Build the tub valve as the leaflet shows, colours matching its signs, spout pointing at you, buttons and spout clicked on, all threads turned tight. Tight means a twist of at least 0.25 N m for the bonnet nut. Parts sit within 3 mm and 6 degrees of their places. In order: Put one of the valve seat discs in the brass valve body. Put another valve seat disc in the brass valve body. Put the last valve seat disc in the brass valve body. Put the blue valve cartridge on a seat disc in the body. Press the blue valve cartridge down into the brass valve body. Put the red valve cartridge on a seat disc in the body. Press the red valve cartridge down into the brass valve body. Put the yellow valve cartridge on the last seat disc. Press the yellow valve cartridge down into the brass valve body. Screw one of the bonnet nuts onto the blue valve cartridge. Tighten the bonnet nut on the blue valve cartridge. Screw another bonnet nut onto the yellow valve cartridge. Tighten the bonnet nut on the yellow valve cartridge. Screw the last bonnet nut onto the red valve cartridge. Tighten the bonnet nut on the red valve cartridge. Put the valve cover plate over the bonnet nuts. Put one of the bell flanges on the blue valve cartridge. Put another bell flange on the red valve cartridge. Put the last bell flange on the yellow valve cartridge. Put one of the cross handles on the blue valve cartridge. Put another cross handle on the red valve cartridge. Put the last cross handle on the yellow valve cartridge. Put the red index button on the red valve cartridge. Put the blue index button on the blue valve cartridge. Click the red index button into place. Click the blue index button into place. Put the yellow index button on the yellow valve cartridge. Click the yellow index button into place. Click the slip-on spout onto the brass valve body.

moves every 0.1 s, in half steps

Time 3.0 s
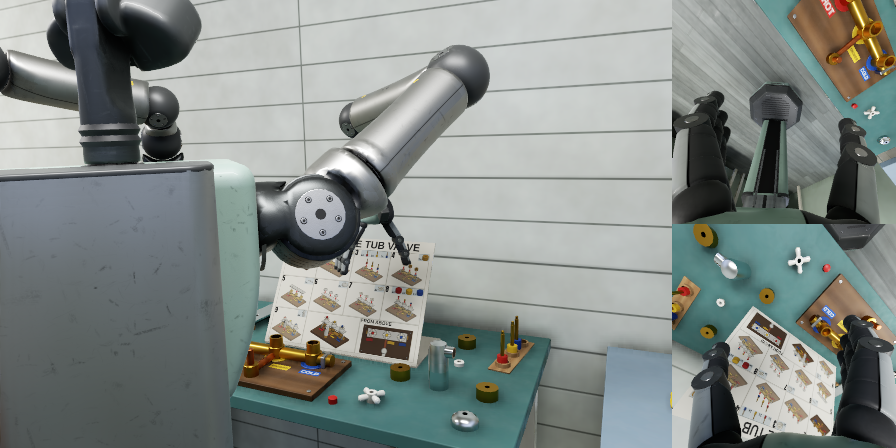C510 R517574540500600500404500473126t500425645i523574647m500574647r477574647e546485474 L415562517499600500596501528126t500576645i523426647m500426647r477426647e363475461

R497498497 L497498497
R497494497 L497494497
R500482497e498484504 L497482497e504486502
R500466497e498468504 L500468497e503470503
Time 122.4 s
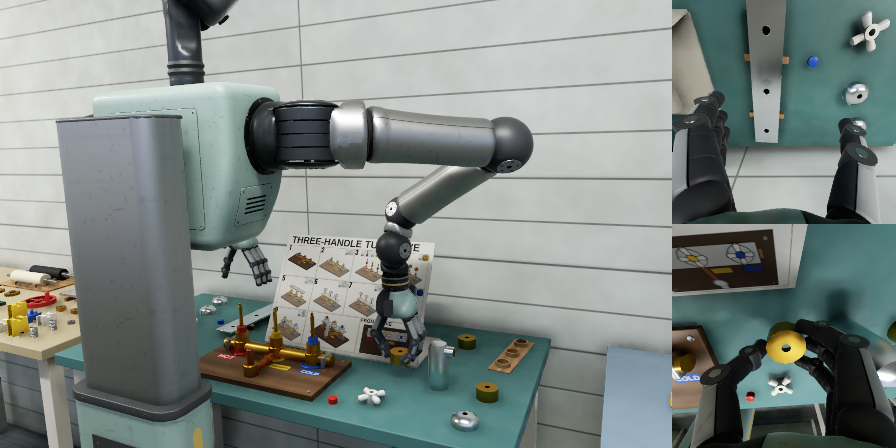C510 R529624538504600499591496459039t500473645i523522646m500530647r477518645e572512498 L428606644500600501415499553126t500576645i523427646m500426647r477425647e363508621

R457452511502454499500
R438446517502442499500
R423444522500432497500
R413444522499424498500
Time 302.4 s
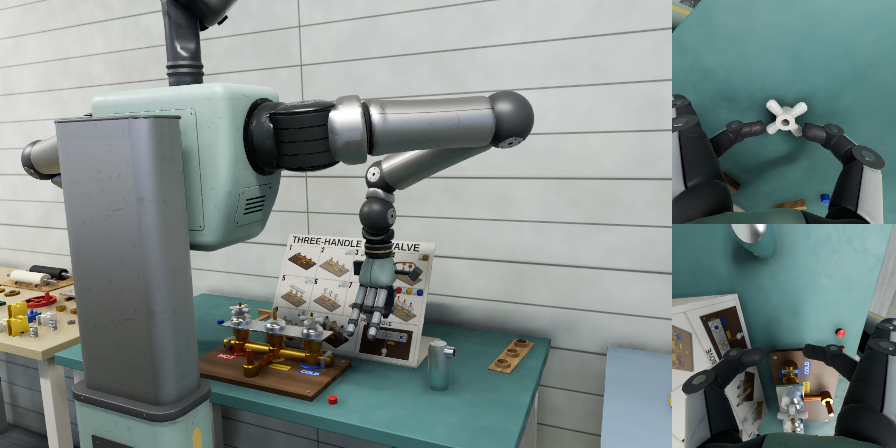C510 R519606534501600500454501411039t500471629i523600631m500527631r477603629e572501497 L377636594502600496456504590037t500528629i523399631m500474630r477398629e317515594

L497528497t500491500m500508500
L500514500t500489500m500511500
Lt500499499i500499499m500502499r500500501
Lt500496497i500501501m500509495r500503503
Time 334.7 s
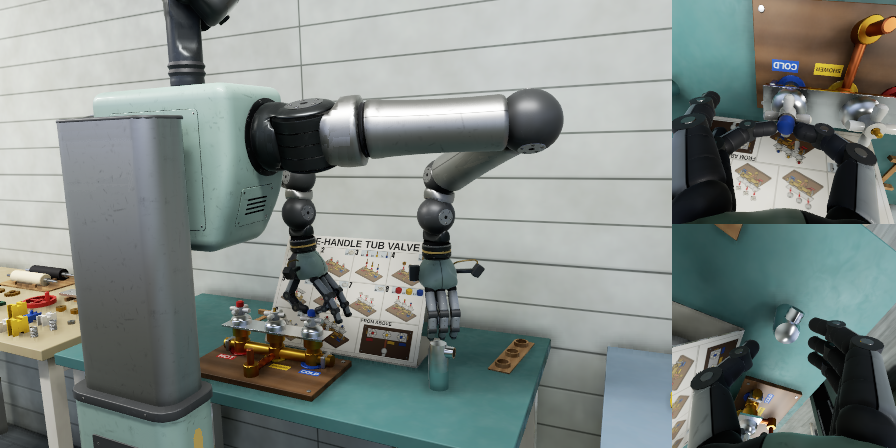C510 R549606527501600497505497400057t500461645i523536647m500536647r477536647e572502468 L482606554508600497412509546017t500519629i523422645m500485631r477422645e431507608

Lt500506500i500493497m500494499r500493497
Lt500504500i500484491m500495500r500484492
Lt500501500i500484491r500484491
L496498498t500496500i500482487m500501500r500482487
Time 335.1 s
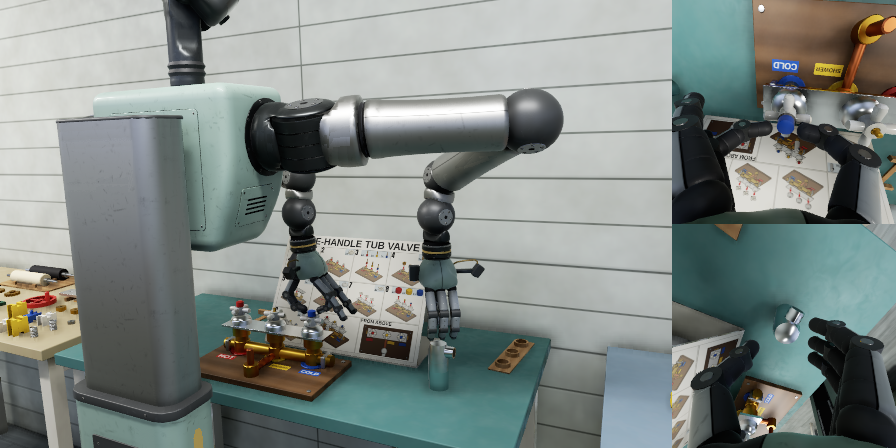C510 R549606527501600497505497400057t500461645i523536647m500536647r477536647e572502468 L482606554508600497412509546025t500523629i523407637m500480630r477407637e431507608

L494486500500500503500t500494500m500504500
L493474501501500504500
L493478501501500504500t500497499i500498498m500504499r500497497
Lt500501500i500499499m500500501r500499499
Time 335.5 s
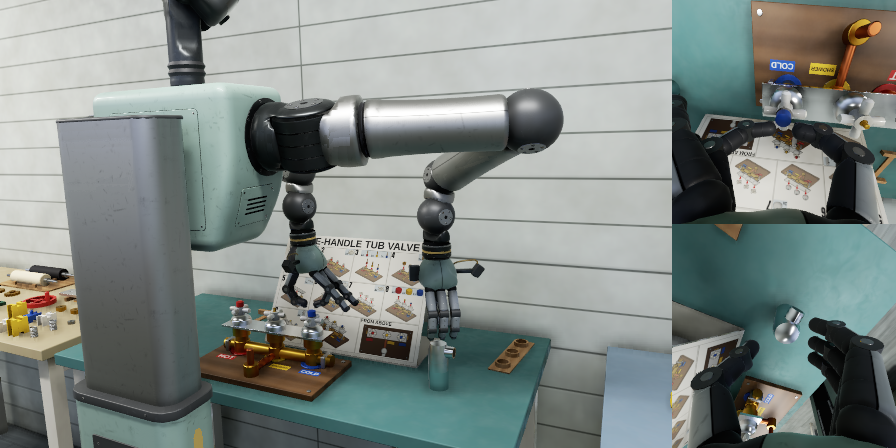C510 R549606527501600497505497400057t500461645i523536647m500536647r477536647e572502468 L481602555506600498412506546016t500518628i523399630m500484630r477399631e432504608

Lt500501500m500500501r500499499
Lt500497498i500501501m500508497r500500499
Lt500500501i500499500m500501500r500498498
Lt500497501m500503501
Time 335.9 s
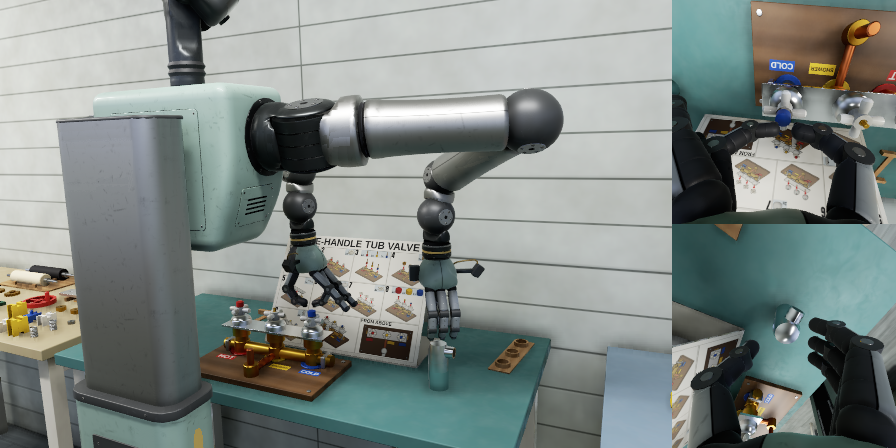C510 R549606527501600497505497400057t500461645i523536647m500536647r477536647e572502468 L481602555506600498412506546012t500517628i523397629m500487629r477401633e432504608

Lt500496501m500503501
hold
Lt500495500m500505500
Lt500495500m500505500
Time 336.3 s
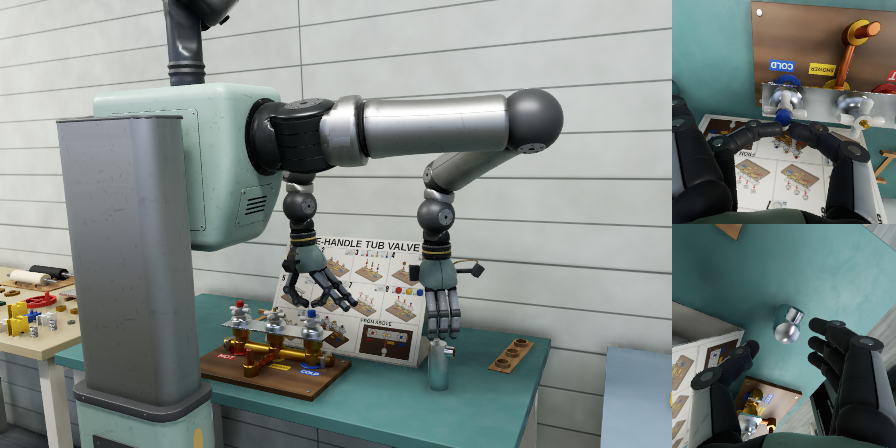C510 R549606527501600497505497400057t500461645i523536647m500536647r477536647e572502468 L481602555506600498412506546004t500513629i523397629m500491630r477401632e432504608

Lm500505500
Lt500496500
Lt500496500
Lt500497499
L499504498t500497498i500503503m500506497r500500499
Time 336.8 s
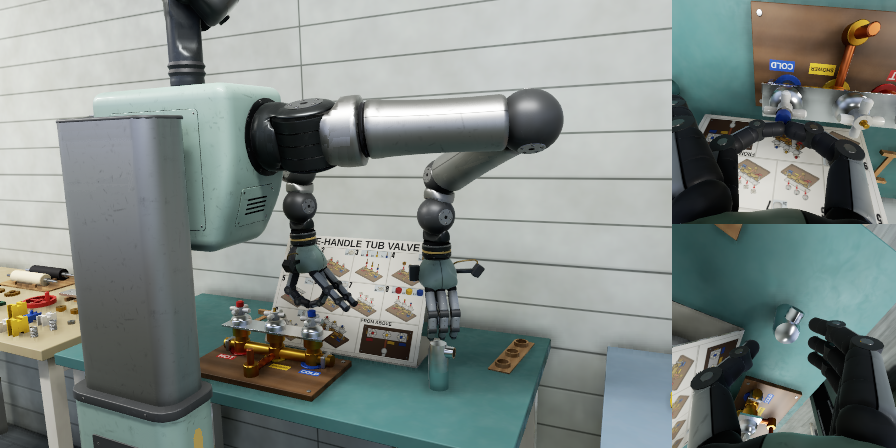C510 R549606527501600497505497400057t500461645i523536647m500536647r477536647e572502468 L481602555506600498412506546000t500509630i523397629m500494631r477401632e432504608

L497512500t500499498i500505504m500505498r500502501
L496520498i500505504r500502501
L496524498i500504503
L497528500t500494498i500505503m500510495
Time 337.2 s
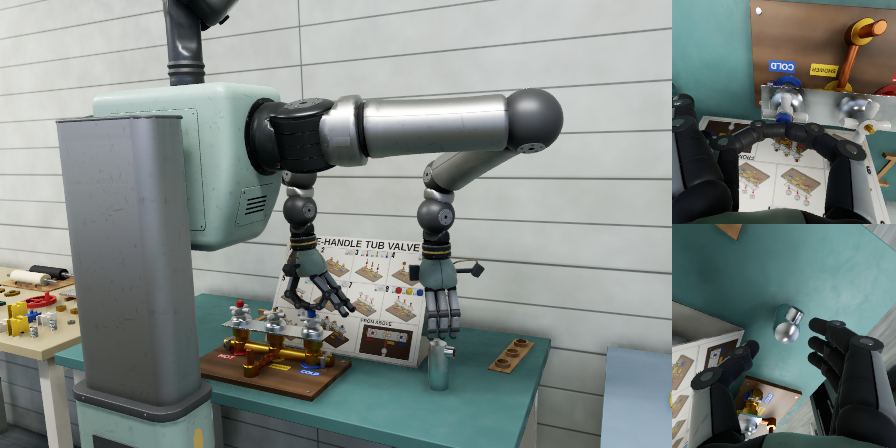C510 R548606527501600497505497400057t500461645i523536647m500536647r477536647e572502468 L481605554506600498412506546000t500509627i523403634m500496629r477407637e432506607

L497532500t500489495i500506504m500517490r500498498
L496534501t500486494i500507505m500521487r500499500
L497532500i500507504r500501501
Lt500488496i500507504m500520490r500501501
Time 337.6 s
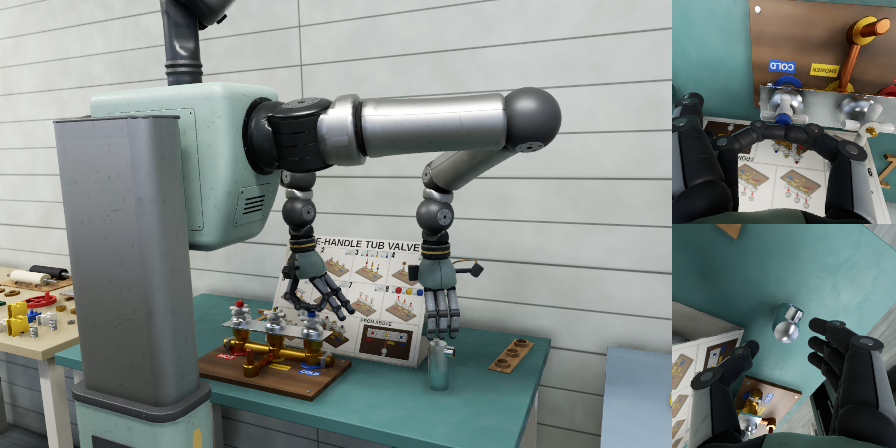C510 R548606527501600497505497400057t500461645i523536647m500536647r477536647e572502469 L481606555507600498412507546000t500508624i523410639m500496626r477408638e432507607

Li500507504r500502502
Li500506503
Li500506503r500502501
Li500506503
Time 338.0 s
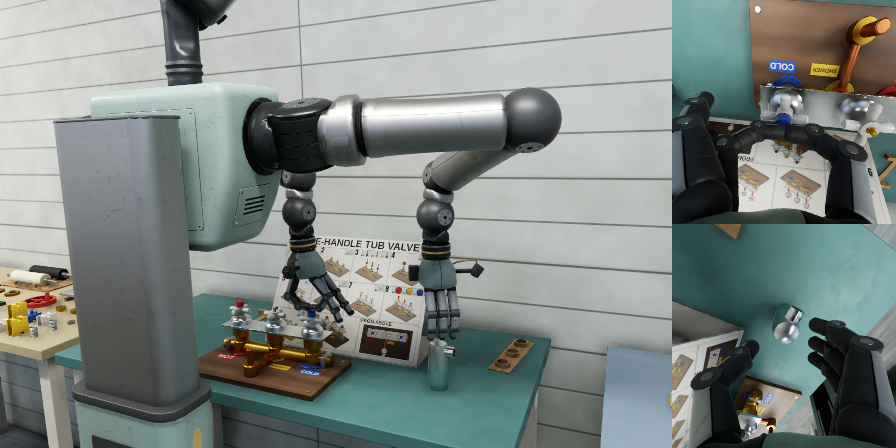C510 R548606527501600497505497400057t500461645i523536647m500536647r477536647e572502469 L481606555506600498412507546000t500508624i523418643m500496625r477412641e432507607

hold
hold
hold
L497520500
L497508500t500488496
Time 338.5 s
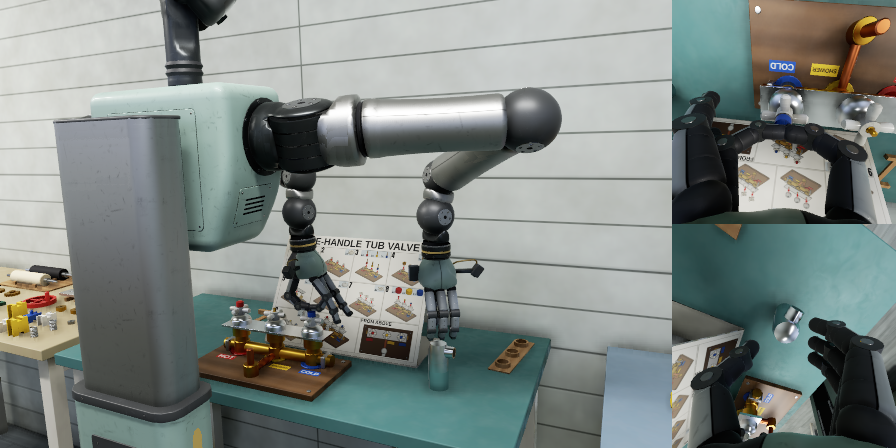C510 R548606527501600497505497400057t500461645i523536647m500536647r477536647e572502468 L481606555506600498412507546000t500508624i523422645m500496626r477416643e432507607

L497498500t500494499i500494497m500511495
L496488501t500499501i500486492m500502500r500489493e501486502
L493476504502504499500t500507503i500479487m500490503r500483487
L487468506502510499500t500511503i500485490m500486502
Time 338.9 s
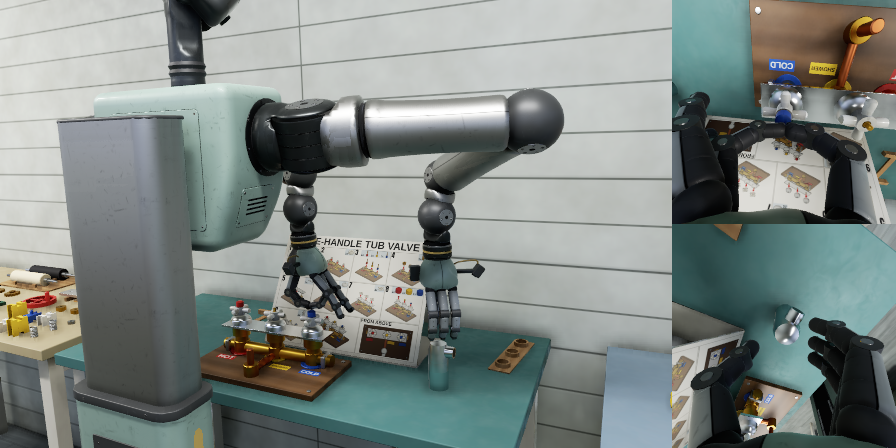C510 R549606527501600497505497400057t500461645i523536647m500536647r477536647e572502468 L481603555506600498412506547000t500510627i523410638m500494629r477409639e431504608

L478476514500522500500t500513502i500490493m500484502
L471488525500532500500t500512502i500493495m500488501r500494495
L468494530500538500500r500494495
L467494529500538500500t500505500
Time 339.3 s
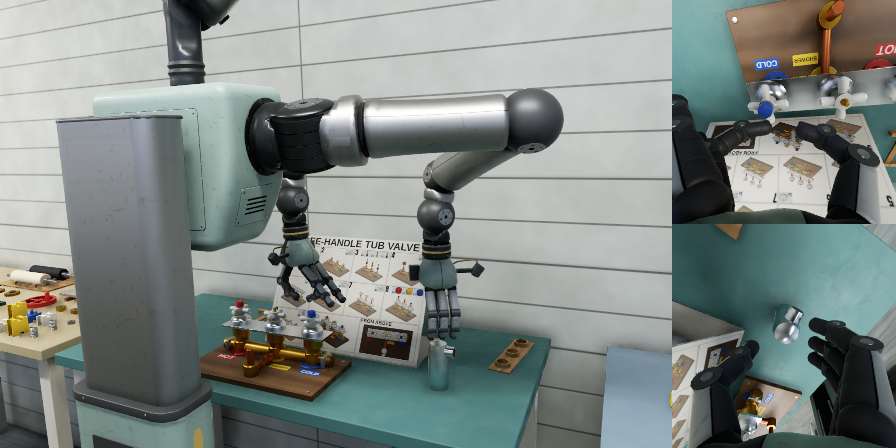C510 R549606527501600497505497400057t500461645i523536647m500536647r477536647e572502468 L475599560505600497425506565026t500523630i523398630m500479631r477402633e425500612

L467492529500536500500t500502499
L467494529500536500500r500498498
L467494529500538500500e465480515
L465494530501538502500r500499499
